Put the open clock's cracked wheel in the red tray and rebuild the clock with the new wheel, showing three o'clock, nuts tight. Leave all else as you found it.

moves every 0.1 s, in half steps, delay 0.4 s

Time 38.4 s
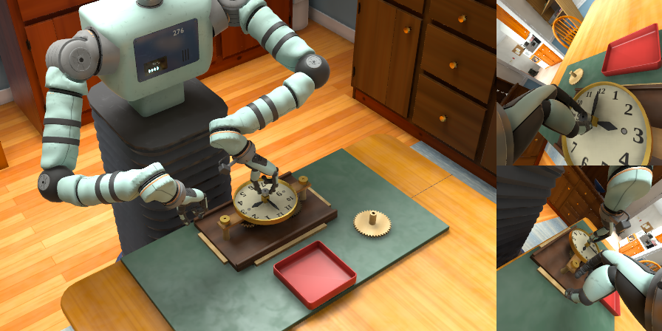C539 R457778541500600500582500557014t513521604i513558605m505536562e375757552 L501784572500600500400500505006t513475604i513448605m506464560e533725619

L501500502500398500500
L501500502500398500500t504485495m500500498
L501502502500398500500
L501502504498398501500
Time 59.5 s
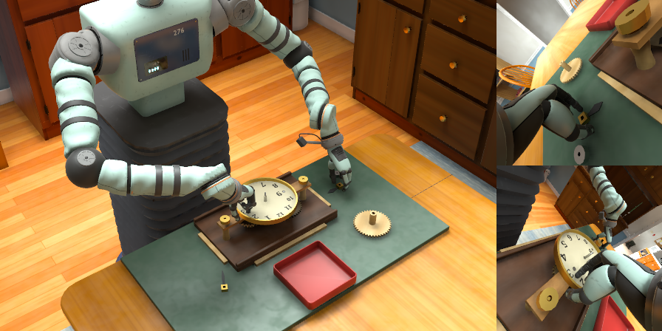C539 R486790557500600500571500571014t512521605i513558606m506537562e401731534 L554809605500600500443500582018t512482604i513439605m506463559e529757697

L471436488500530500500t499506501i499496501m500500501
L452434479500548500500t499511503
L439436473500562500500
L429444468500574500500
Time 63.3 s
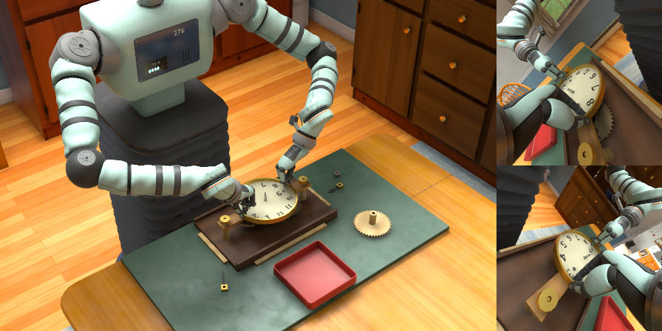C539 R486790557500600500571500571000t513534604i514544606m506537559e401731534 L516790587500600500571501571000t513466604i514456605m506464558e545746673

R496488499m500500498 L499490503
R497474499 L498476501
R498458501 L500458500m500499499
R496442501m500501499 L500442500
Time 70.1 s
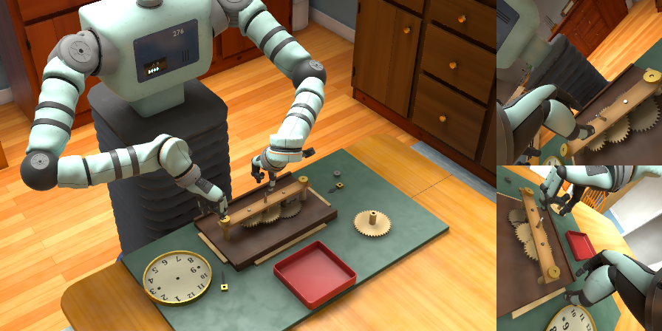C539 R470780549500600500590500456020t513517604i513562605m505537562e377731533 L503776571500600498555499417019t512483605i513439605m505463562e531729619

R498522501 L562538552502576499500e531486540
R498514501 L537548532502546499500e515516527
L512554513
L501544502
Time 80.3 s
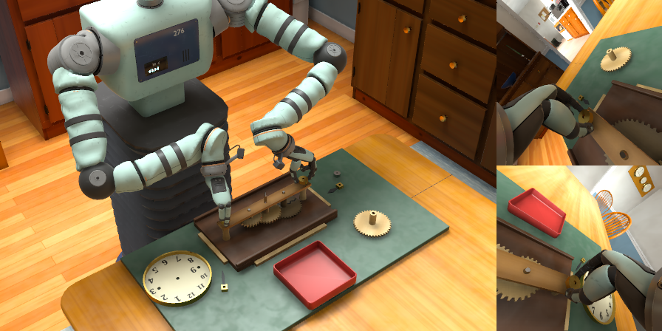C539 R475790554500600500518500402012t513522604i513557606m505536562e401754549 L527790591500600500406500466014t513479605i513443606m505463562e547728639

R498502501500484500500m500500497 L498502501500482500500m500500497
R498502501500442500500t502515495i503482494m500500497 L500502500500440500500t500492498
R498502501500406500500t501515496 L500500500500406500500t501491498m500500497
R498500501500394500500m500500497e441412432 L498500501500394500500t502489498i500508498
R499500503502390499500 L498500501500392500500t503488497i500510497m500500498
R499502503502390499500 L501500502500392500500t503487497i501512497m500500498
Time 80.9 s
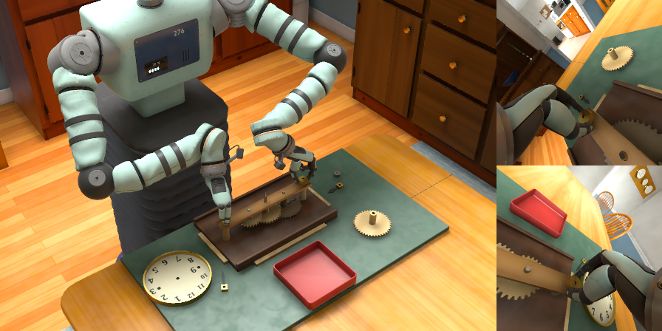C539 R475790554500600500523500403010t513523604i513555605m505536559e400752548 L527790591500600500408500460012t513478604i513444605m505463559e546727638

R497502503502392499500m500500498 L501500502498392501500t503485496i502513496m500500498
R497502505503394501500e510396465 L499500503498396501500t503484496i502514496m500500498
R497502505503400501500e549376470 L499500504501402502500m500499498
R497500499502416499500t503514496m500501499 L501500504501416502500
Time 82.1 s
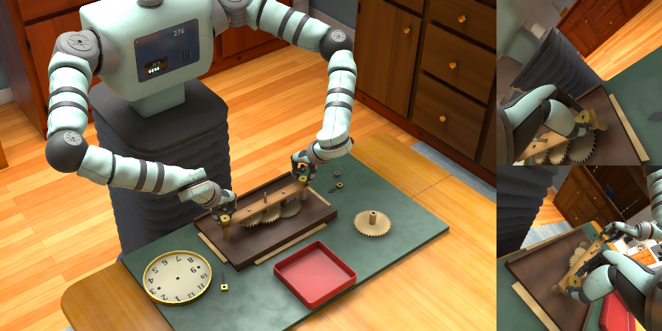C539 R475790553500600499568501573010t515524604i514556606m505537553e396716528 L527790591500600500585500447011t511477604i513445605m505462552e551719641

R499500503498392501500 L499502504497396499500
R498500501500396500500 L499502504497398497500
R496500501499408503500 L497502505497410499500t501486496
R498500501499422503500 L493502504499426503500e501496529
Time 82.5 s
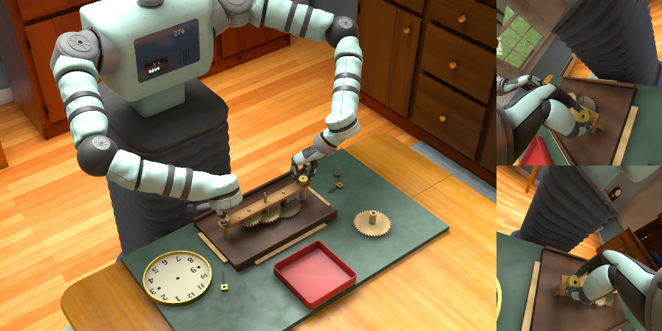C539 R475790554500600500493500600010t514524604i514556606m505537553e412722534 L527790590501600501596499526011t512477604i512444605m505462552e556718659

R498500501498428501500 L492502502499432503500e493544546
R498500501497418499500t499515495 L494502502499420498500i503516495e485572547
R498500501498404501500e523484512 L496502501499404496500
R498500501498396501500 L496500501497396497500
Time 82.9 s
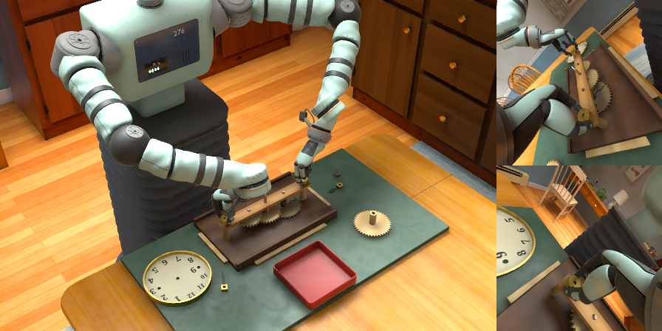C539 R475790554500600501425500566011t514523604i514555605m505537553e427721541 L528790591501600501551498586010t514475604i512443605m505462552e558709669

R498500501500394500500 L498500501497392497500
R498500501500392500500 L498500501499392496500
R498500501498394501500 L498500501501394496500
R499500503498426501500 L498500501501426496500e464558452
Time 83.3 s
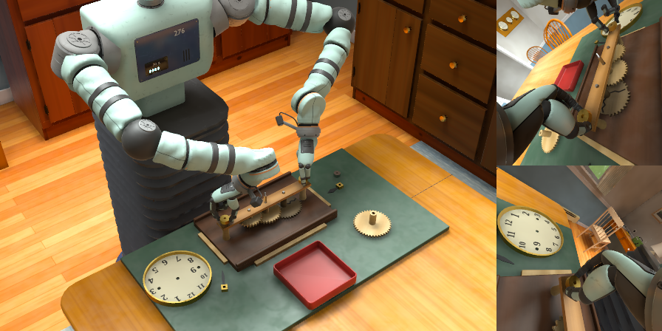C539 R475790554500600500400500508011t514523604i514555605m505537553e433720545 L527790591499600502491498600010t512476604i513443605m505462552e555723677

R499500503499470498500 L498498501499470496500
R499500503499494498500 L498500501t503486496i501514496
R499500503
Rt500514496i501485495 Li501513496
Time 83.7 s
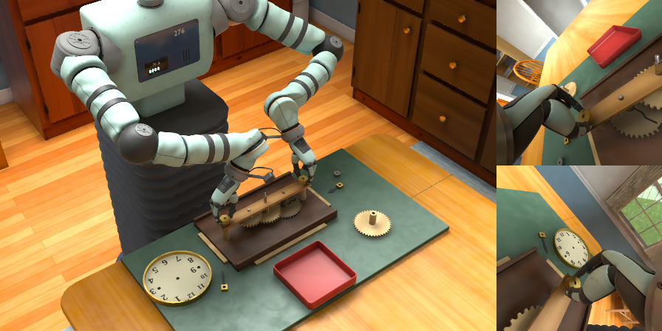C539 R475790554499600500426500433011t513523604i514555605m505537553e429723543 L527790591498600500421498561011t512476604i514444605m505462552e547742670

R498500501500506500500t500506498i500493498 L498500501500506500500t501494499i501506499
R499500503500514500500t500499500i501500500 L498500501500512500500t499500500i501500500
R499500503500528500500t500499500i501501500 L498500501499528498500t499501500i501499500
R498500501500544500500t500498500i500501500 L498500501500544500500t499501500i500498500
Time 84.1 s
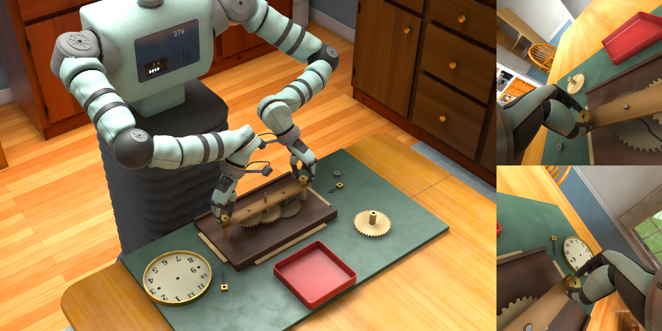C539 R475790554500600500436500423011t513523604i514555606m505537553e427725542 L527790591499600500414500550011t512477604i513445605m505462552e545745667

R498500501500566500500t500498500i500501500 L499502503500566500500t499502500i500498500
R498502501500588500500t500496500i500503500 L498502501500588500500t499503500i500498500e537420539
R498502501500600500500t501497500i501503500 L498500501500600500500i501498500
R497500499499602498500t500498500i500503500m500499503 L498502501501604502500t500502500i500499500m500501502
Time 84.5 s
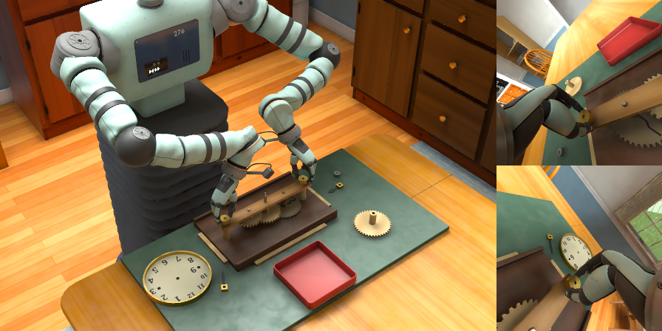C539 R475790554500600500427500432013t513521604i514557606m505537553e429723543 L527790591500600500420500560013t512478605i513443605m505462552e547743669

R497502499499592498500m500500505 L498502501501596502500m500501505
R497502499502582499500i499500500m500500505 L497498499499584503500t501501500e522416470
R496502499502576499500m500500505 L496498501499578503500m500500505
R496502499500572500500m500500504 L502498499500572500500
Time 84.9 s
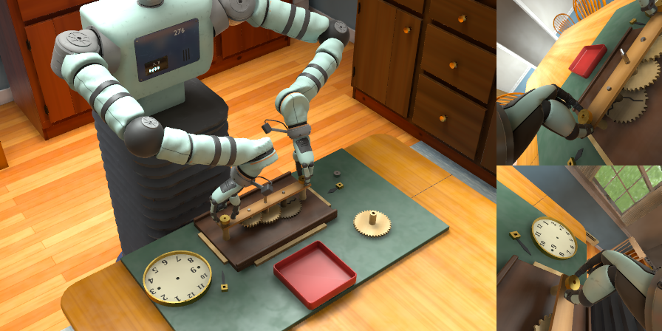C539 R475790554499600500401499488018t513518604i514560606m505537553e434719545 L527790591501600501470499595017t512481605i513440605m505462552e554728677

R498500501500570500500m500500503 L503500497500568500500m500500503e501492475
R498500501500572500500m500500502 L497500499500572500500
R496502501499584498500 L494500502501588502500i500499500m500500502
R496502501501594497500 L494500502501598502500
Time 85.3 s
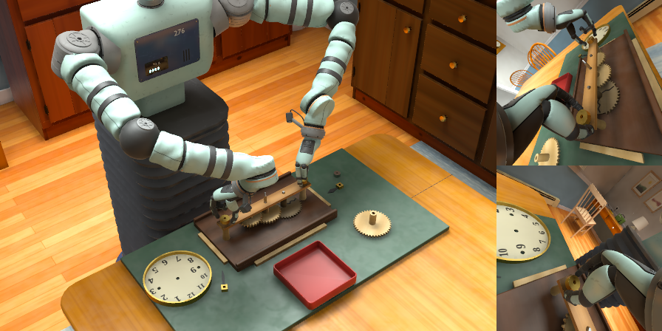C539 R475790554500600500415500552019t513518604i513561606m505537559e430719543 L527790591500600501537499593018t512482605i513440605m505463558e558712672

R496502499501600497500e422494464 L494500500500602500500
R496502499502602499500 L495500497500604500500m500500501
R496502499502602499500 L497500499500604500500m500500501
R496502501499600498500e428474476 L498500501499602498500
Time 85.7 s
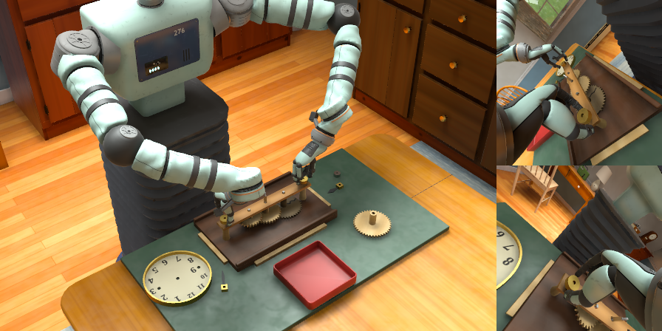C539 R475790554500600499459501591019t513518604i513561606m505537562e421719537 L528790591501600501582499557018t512482605i513439605m505463560e557715666

R496502501497600499500 L499500503501602497500
R499502503497598499500 L499502503501598497500
R499500503499580498500 L498502501501580497500
R498500507503560497500e499460496 L501502502501562496500
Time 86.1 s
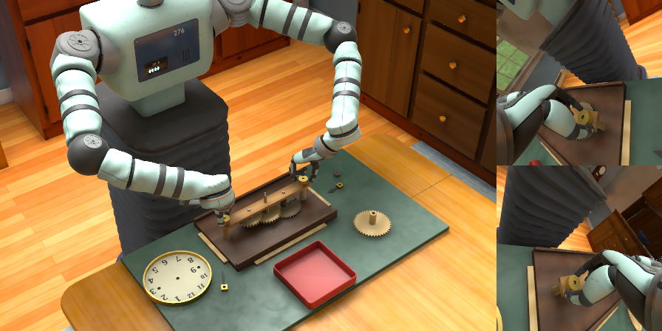C539 R475790553499600500536500593019t513518604i513561606m505537562e403719530 L527790591499600499598501482019t512482605i513438605m505463562e554720650

R499500509504552499500e468524499 L501502502499556498500
R498502507500560500500e445574507 L498500501499562498500
R498504501498582501500 L496502501499580498500e487486471
R499500496497598499500 L496502501499594498500
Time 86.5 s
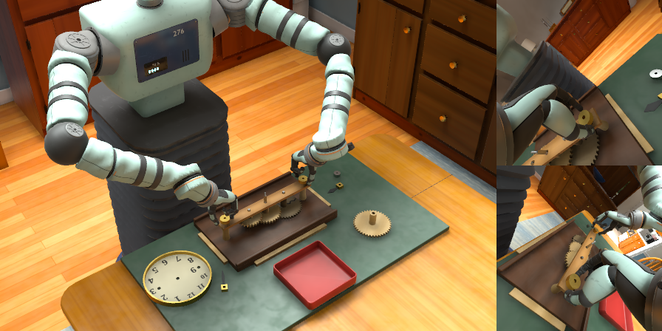C539 R474790553499600499588501547019t513518604i513561606m505537562e397706527 L527790591499600500563501422019t512482605i513438605m505463562e548720637

R501500497497604497500 L501502502499600498500
R502500499497604499500 L501502504499602498500
R503502501498604501500 L501502504500600500500
R501502504498604501500e562566544 L501502502500600500500
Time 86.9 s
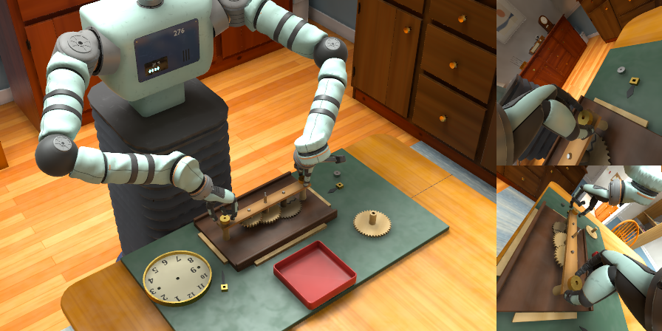C539 R474790554498600501600502500019t513518604i513561606m505537562e388719529 L527790591499600499515500401019t512482605i513438605m505463562e545719631

R499502504498604501500 L500502500499600498500
R499502504496586501500 L498502501499584498500
R501502504496544501500 L499502503499544498500
L499502503500512500500
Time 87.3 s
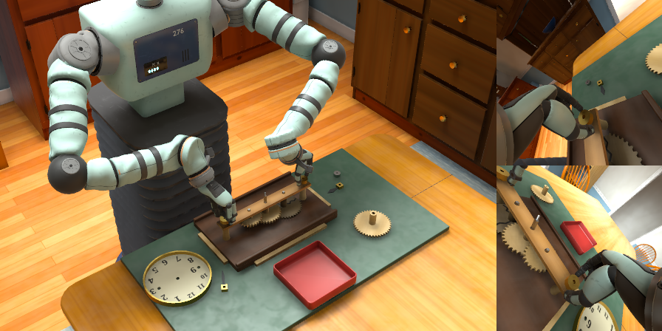C539 R474790553500600501570501428019t513518604i513561606m505537562e392737536 L527790591499600500441499419019t512482605i513438605m505463562e545721631

R498504501
R498504501501500502500
hold
hold
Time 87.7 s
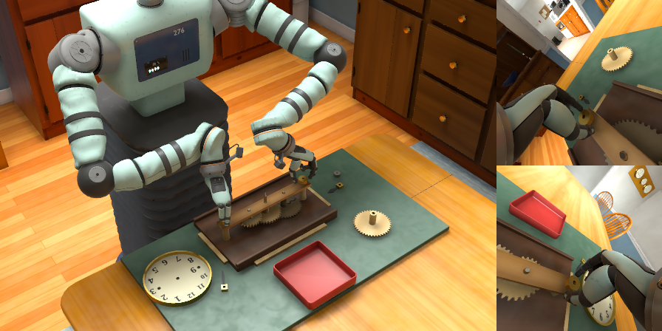C539 R475789554501600500518500402019t513518604i513561606m505537562e402749546 L527790591500600500406500466019t512482605i513438605m505463562e547728639

Rt499504501i499494500 Lt500495500i499505500
hold
Rt500504500i500494499 Lt500495500i500505500
Rt500503500 Lt500498500
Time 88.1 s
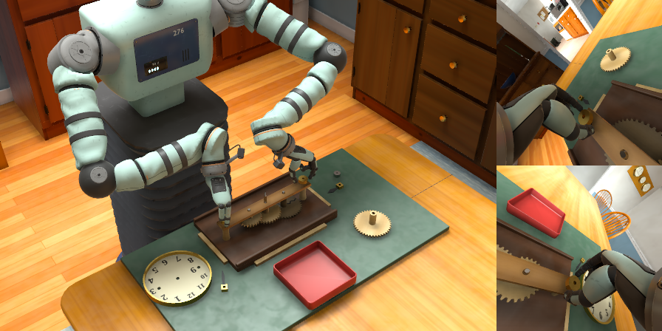C539 R475790554500600500517500401019t513518604i513561606m505537562e403749546 L527790591500600500406500466019t512482605i513438605m505463562e547728640

Rt501505499i501493498 Lt501494498i501506498m500500499
Rt501510498i502488497m500500498 Lt501493498i501507498m500500497
Rt501515496i502483495m500500497
Lt501492498i501507498m500500497
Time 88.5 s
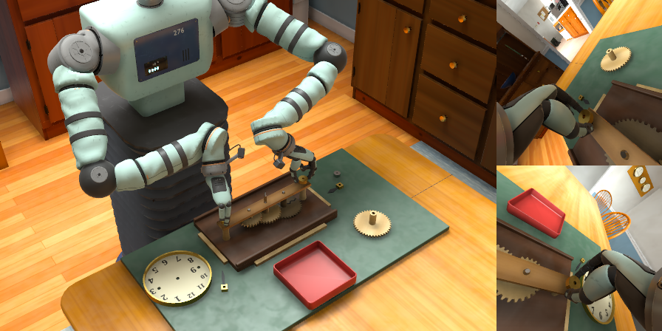C539 R475790554500600500517500402013t512521605i513557606m505537562e403749546 L527790591500600500406500466013t512479605i512443606m505463562e547728640

R498502501500482500500t502515495i503483494m500500497 L500500500500482500500m500500497
R496502501500440500500i503482494e466450452 L500502500500440500500t501491498i501508498
R496502501502408499500m500500497 L498502501500406500500t502489497i501509498m500500497
R498502501502394499500e440420443 L498500501500394500500t502487497i501510498
R499500503500390500500 L500500500500390500500t503486496i501512497m500500498
R499500503502390499500t499515496m500500498 L501500502502390499500t503485496i502513496m500500498
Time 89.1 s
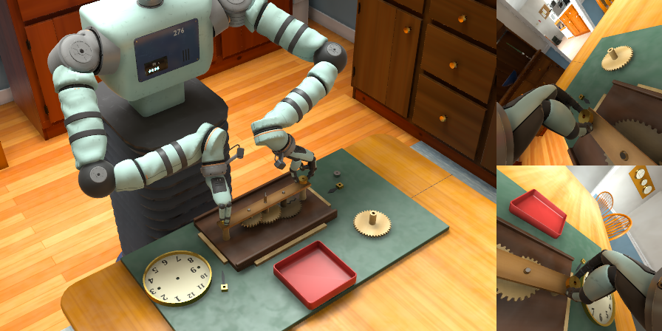C539 R475790554500600500523500403011t513523604i513555605m505537559e402748545 L527790591499600500408499461012t512478604i513444605m505463558e546727639

R497502505502392499500e479410467 L499500503500392500500t504484495i503515495
R497502505502394499500 L499500503500394500500m500499498
R497502505504402501500t499514496m500501498e553376475 L501500502500402500500
R498500501502422499500 L501500502500422500500
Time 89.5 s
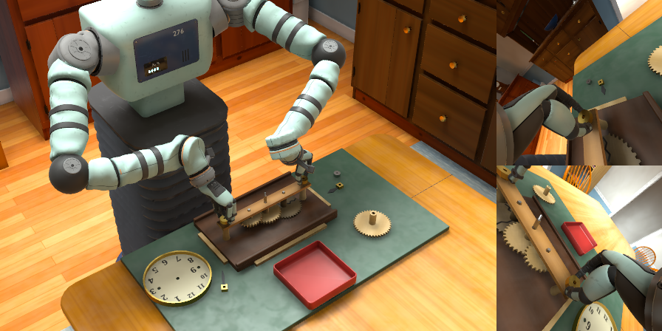C539 R475790554499600499584500446010t515523604i512555605m505537556e390733533 L527790591500600499461499408011t511477604i512444605m505463555e544720630

R501500496499442498500e546438498 L501500504500438500500
R501500496500450500500e505512503 L501500504498444501500
R498500501501442502500 L499502503498442501500
R496502501501420502500 L499502503500422500500
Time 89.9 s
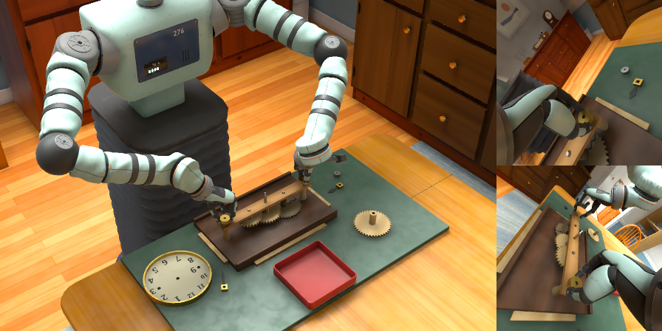C539 R474790554499600500597501523010t512524604i512556605m506537554e392712527 L527790591500600500538500408011t511477604i514445605m505462553e546718632

R498500501502400499500 L499500503500400500500t505484496
R499500503502392499500 L499500504500392500500
R499500503500392500500e583514524 L501502504499392503500
R499500503501392502500 L501502502498392501500
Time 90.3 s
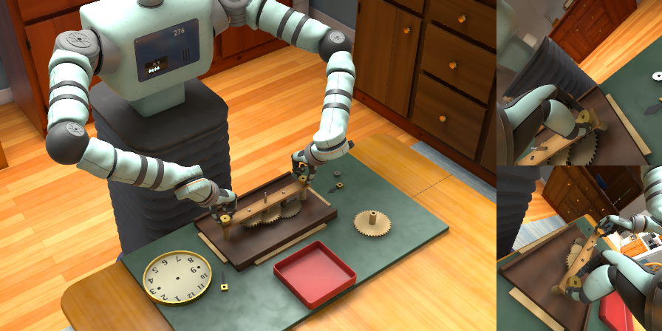C539 R475790554500600499578501562011t514523604i512556605m506538553e396710527 L527790591500600500575500434011t511477604i514445605m505462553e549718638

R499500503501392502500 L499500504500390500500e517472576
R499500503500392500500 L499502504500392500500
R499500503498396501500e575490538 L501502504497398499500
R499500503498410501500 L497502503498410501500
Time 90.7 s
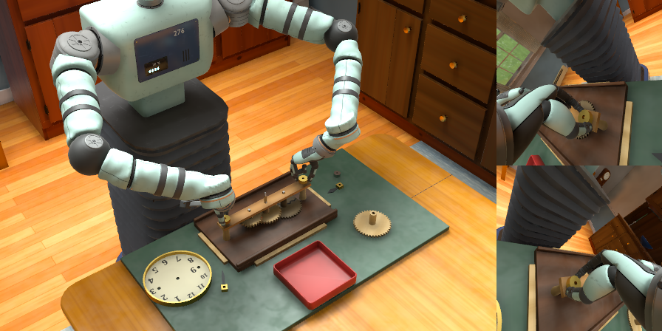C539 R475790553501600500511500599011t513524604i512556605m506538553e408719532 L527790590501600500600499507011t512477604i514445605m505462553e555718655

R499500503498422501500 L493502504499424503500e501500529
R499502503499426503500 L492502502499430503500e492550549
R499500504498416501500 L494502502498418501500
R497500505498404501500 L497502503499402498500t505486495i501516495
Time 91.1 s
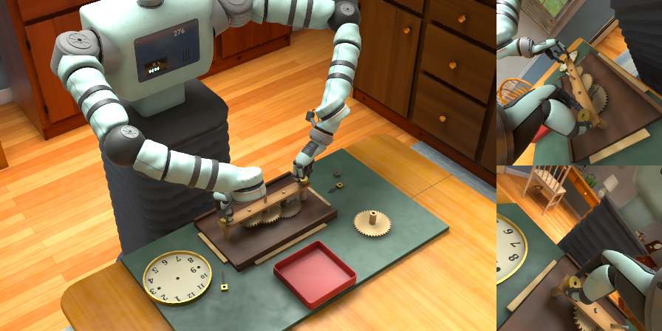C539 R475790553501600501436500577011t513523604i513555605m506538553e425719539 L528790591502600501564498577010t513476604i514443605m505462553e558711668

R497502503498396501500e513490507 L496500501497394499500
R499502503500392500500 L498500501497392497500
R499500503500392500500 L498500501499390496500
R497502503498394501500 L496500499499392498500
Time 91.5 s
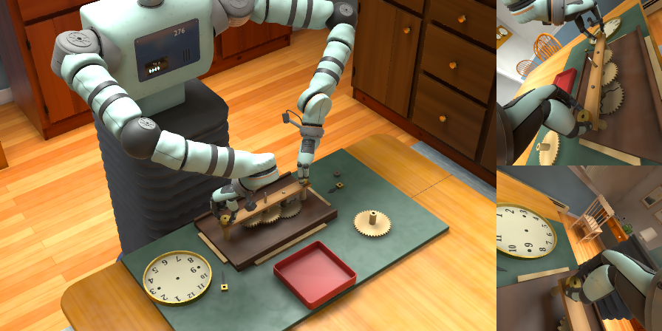C539 R475790553500600501403500526011t513523604i513555605m506538553e432719544 L527790591499600502510498600010t512476604i514444605m505462553e557718676

R499502503498428501500 L496500499499428498500t500484496i502514496
R499500504500472500500
R497500505499494498500t498516495
hold
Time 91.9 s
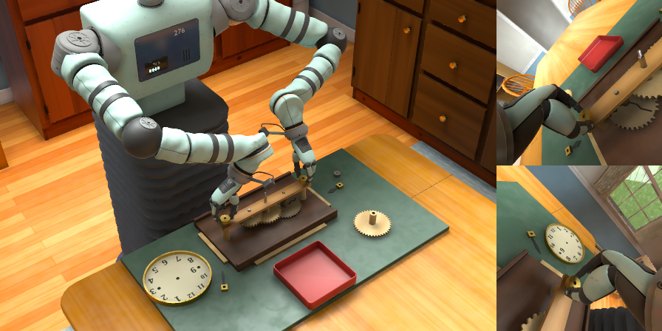C539 R475790553500600501415500448011t514522604i513555605m506538553e431720544 L527790591499600500434499575011t516477604i513445605m505462553e550737672

hold
R498502501
hold
Rt497515495
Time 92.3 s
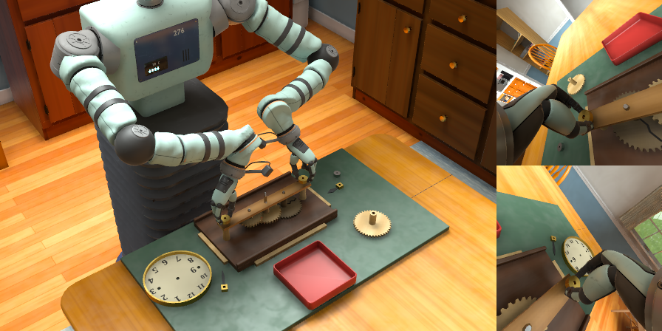C539 R475790553500600500436500423011t514523604i513555605m506538553e428722542 L527790591499600500414499550011t514477605i512445605m505462553e545745668

hold
R498502501 Lt500484495
hold
hold
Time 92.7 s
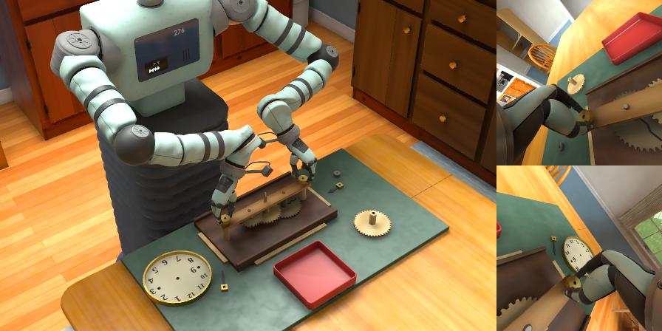C539 R475790553500600500436500423011t514522604i513555605m506538553e428722542 L527790591499600500414500551011t515477605i512445605m505462553e545745668

hold
hold
R497500503500508500500t500509498i502491498 L498500501499506498500t500491498i501508498
R497500505500518500500t500501500i500499500 L498500501499516498500t500499500i500501500
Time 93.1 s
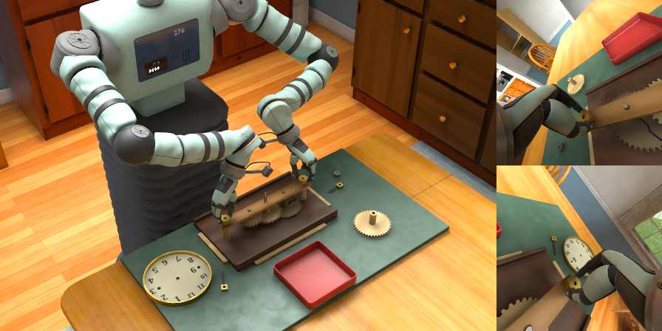C539 R475790553500600500436500423011t512522604i513554605m506538553e428722542 L527790591499600500414500551011t514477605i512445605m505462553e545745667

R497500505500534500500t500499500i500501500 L498500501500534500500t500501500i500499500
R497500503500552500500t500498500i500501500 L498502501500552500500t500501500i500498500
R499502503500574500500t500498500i500501500 L498502501500574500500t500502500i500498500
R500502500498592501500t500497500i500502500 L498502501501592502500t499502500i500498500
R498502501498600501500t500496500i499504500 L498502501501600502500t499503500i500497500
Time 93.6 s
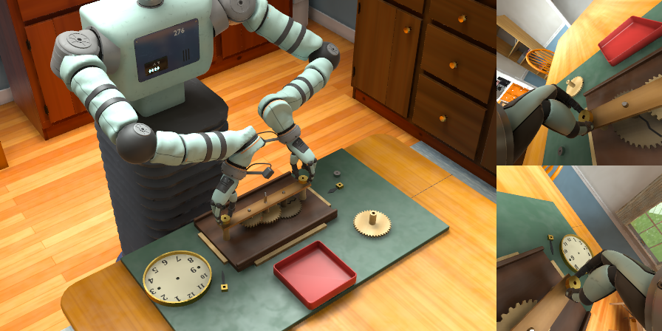C539 R475790554500600500428500430013t512521604i513556606m506538553e429721543 L527790591500600500419500558012t514478605i512443605m505462553e546743668

R498500501499600498500t500498500 L498500501501602502500t500503500i500498500e530412508
R497500499501590497500m500499502 L498500501499592503500m500500501
R497502497502578499500i500501500m500499506 L497498499499582503500t499501500m500501505e521414466
R496502499500574500500m500498506 L498498501501576502500m500502506
